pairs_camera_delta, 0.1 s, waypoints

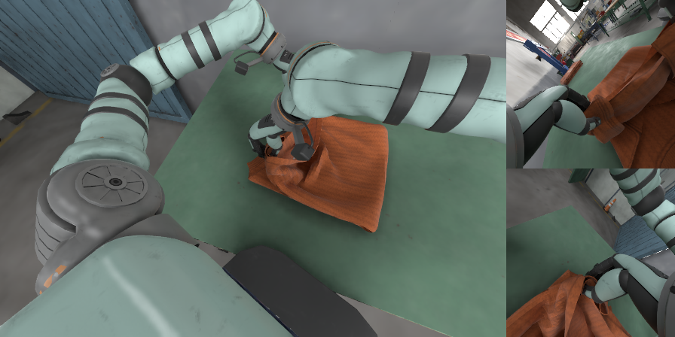R 37 -31 419, 25 52 82, -88 -24 42, 1, tips 14 34 103, 19 47 105, 4 48 104. L 120 -181 492, 30 54 79, -86 -20 47, 2, tips 14 -34 103, 18 -49 105, 3 -49 105. Base. Head 38 50. Camera 467, -14 -49 -86

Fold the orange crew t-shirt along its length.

R: position x=-3 y=+7 z=+18 rotation rx=-0.2 ry=+0.8 rz=-0.5 grip=-1 thumb thumb_x=+1 thumb_y=+18 thumb_z=-8 index index_x=-2 index_y=-12 index_z=-5 middle middle_x=+0 middle_y=-6 middle_z=-2 | L: position x=-3 y=+7 z=+19 rotation rx=+0.8 ry=-1.2 rz=+0.5 grip=-2 thumb thumb_x=+2 thumb_y=-16 thumb_z=-7 index index_x=-1 index_y=+12 index_z=-5 middle middle_x=+0 middle_y=+7 middle_z=-3 | base forward=+0 left=+0 turn_left=+0.0 | head pan=-0.2 tilt=-0.1
